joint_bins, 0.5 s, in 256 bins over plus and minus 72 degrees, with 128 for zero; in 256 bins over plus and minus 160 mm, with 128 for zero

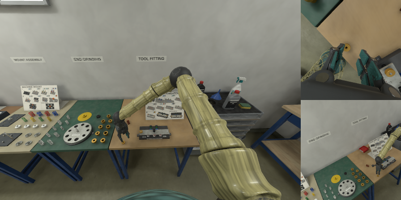R joints 104 15 49 101 -81 -51 58, 681 36 958, 0 0 -100, 35 -94 0, 46. Torso joints 834. Base. Head -17 36. Camera 134 -26 1699, 78 -24 -58, -29 -96 0

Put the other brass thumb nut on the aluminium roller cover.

126 125 129 126 127 127 117 104 128 128 128 128 128 128
